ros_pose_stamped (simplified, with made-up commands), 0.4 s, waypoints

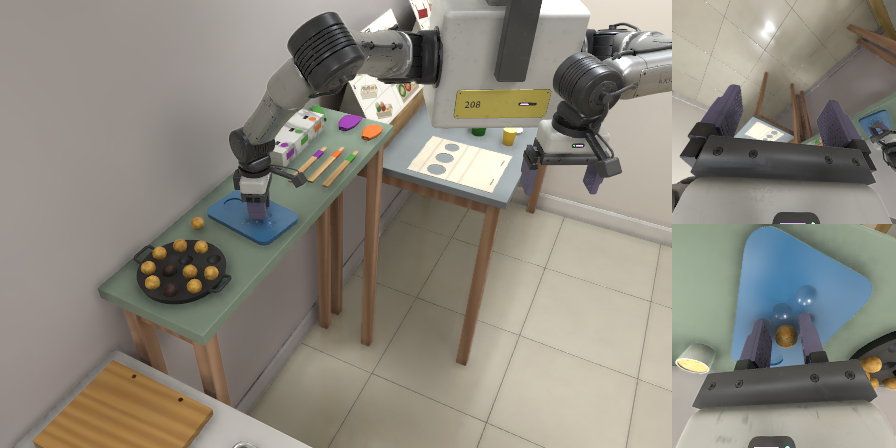R 213 -547 968, 0 0 -100, 100 -9 0, 36. L 493 -12 1230, 0 0 -100, 0 -100 0, 94. Base. Camera 1282 -386 1793, -77 1 -63, 1 100 0
right_pose: {position: {x: 0.2126, y: -0.5471, z: 0.9681}, orientation: {x: -0.738, y: -0.675, z: -0.002, w: 0.000}}
right_gripper: {position: 0.0363}
left_pose: {position: {x: 0.4932, y: -0.0121, z: 1.2301}, orientation: {x: 1.000, y: 0.001, z: 0.000, w: 0.000}}
left_gripper: {position: 0.0940}
base: {forward: 0.0000, left: 0.0000, turn_left: 0.000}

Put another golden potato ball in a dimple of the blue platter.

right_pose: {position: {x: 0.2259, y: -0.5510, z: 0.9972}, orientation: {x: -0.735, y: -0.678, z: 0.004, w: 0.001}}
left_pose: {position: {x: 0.4932, y: -0.0121, z: 1.2302}, orientation: {x: 1.000, y: 0.001, z: 0.000, w: 0.000}}
base: {forward: 0.0004, left: -0.0003, turn_left: 0.000}
